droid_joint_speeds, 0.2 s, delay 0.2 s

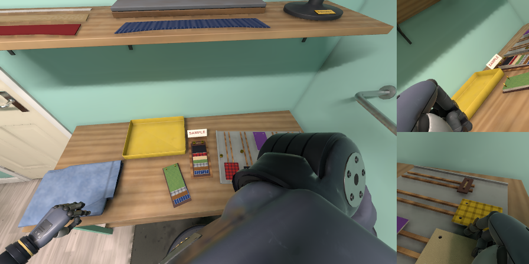R joints -45 11 25 97 -27 -57 148, 99 -576 25, 39 -36 -85, -68 -74 0, 61, tips 15 -5 124, 15 99 125, 6 43 75, -10 40 66, -21 39 59. L joints 6 47 -25 97 110 -48 -78, 452 176 190, 18 -46 -87, -30 81 -50, 0, tips 21 -44 80, 18 -46 124, 6 -44 75, -10 -40 66, -22 -38 60. Torso joints 871. Base. Head -42 52. Camera 106 -50 795, 46 -41 -79, -67 -74 0

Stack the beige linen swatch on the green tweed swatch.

[-0.01, -0.01, 0.00, -0.01, -0.01, 0.03, 0.02, 0.42, 0.003, 0.029, 0.000, 0.000, -0.030, 0.000, 0.000, 0.000, 0.000, 0.000, 0.000, 0.000, 0.000, 0.000, 0.000, 0.00, 0.00, 0.00, 0.01, 0.00, 0.00, 0.00, 1.00, 0.000, 0.000, 0.000, 0.000, 0.000, 0.000, 0.000, 0.000, 0.000, 0.000, 0.000, 0.000, 0.000, 0.000, 0.000, -0.001, 0.000, 0.000, 0.00, 0.00, 0.00]
